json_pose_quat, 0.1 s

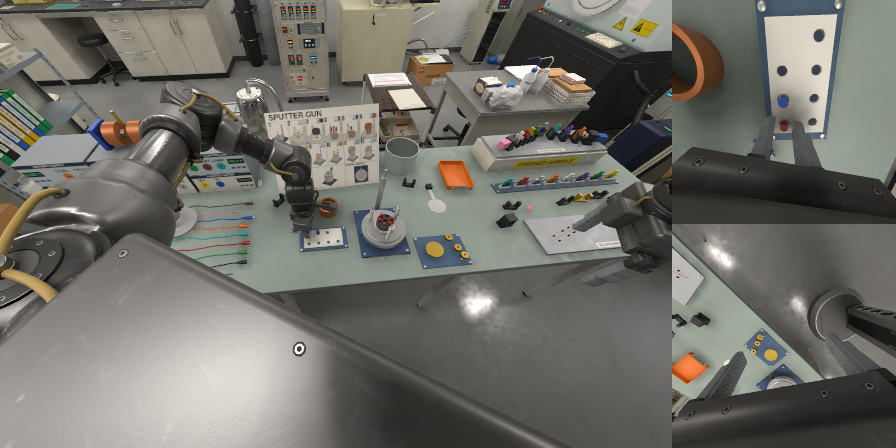R 480 -310 1182, 0 0 -100, -100 0 0, 110. L 462 295 878, 0 0 -100, -96 -27 0, 25. Base. Camera 115 29 1547, 51 23 -82, 41 -91 0
{"right": {"position": [0.480, -0.310, 1.182], "rotation": [0.001, -0.708, 0.706, -0.001], "gripper": 0.110}, "left": {"position": [0.462, 0.295, 0.878], "rotation": [0.001, 0.796, -0.605, 0.000], "gripper": 0.025}, "base": [0.000, 0.000, 0.000]}

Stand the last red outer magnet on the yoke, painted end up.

{"right": {"position": [0.480, -0.310, 1.181]}, "left": {"gripper": 0.008}}
